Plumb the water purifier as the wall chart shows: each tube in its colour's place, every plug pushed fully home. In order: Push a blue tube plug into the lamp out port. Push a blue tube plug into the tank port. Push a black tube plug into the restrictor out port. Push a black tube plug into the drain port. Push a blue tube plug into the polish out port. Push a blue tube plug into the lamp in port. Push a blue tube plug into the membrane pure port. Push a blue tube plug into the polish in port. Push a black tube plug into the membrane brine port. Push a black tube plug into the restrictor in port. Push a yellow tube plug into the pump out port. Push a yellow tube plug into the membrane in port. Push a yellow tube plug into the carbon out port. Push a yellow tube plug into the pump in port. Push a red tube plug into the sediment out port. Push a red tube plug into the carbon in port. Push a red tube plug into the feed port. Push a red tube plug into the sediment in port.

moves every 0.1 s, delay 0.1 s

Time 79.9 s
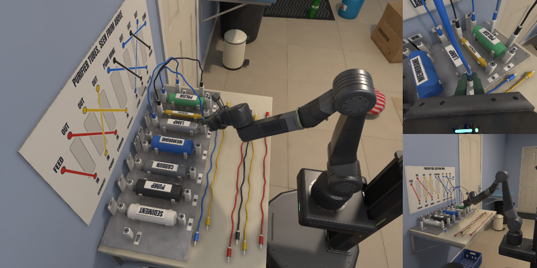C552 R505725444445569547564499577013e609635392

hold
hold
hold
R500507501
R500512501
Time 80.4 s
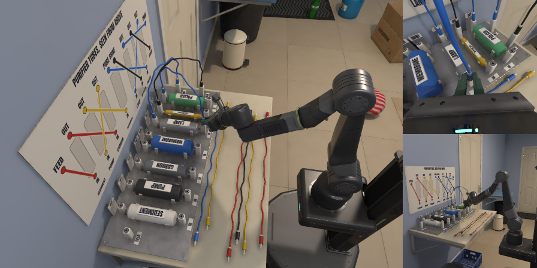C552 R505726444445568547564499577013e608635392

R499514502
R499516502
R499514502
hold
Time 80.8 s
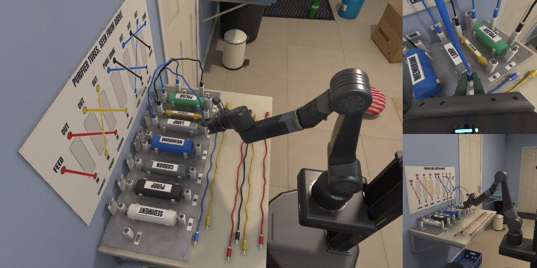C552 R505729444444567548564499577013e606635394

hold
R500506501
R501501500499500498512
R501500499
hold
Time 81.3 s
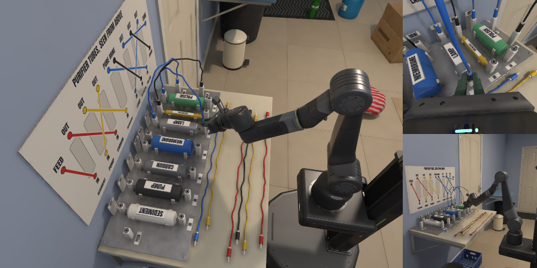C552 R505729444444568548564499577013e607635393

hold
R502498499
R508492491
R514485482499501500500
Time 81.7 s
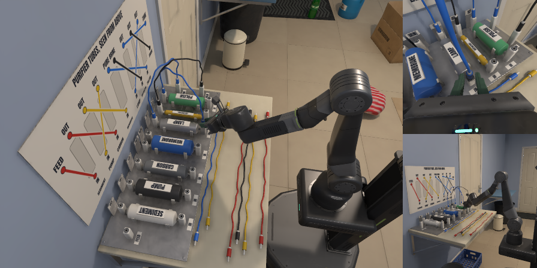C552 R505729444445569547564499577025e607635393

R516483474494504498500
R516486468488506496500
R513490463485507494500
R511493462484508494500
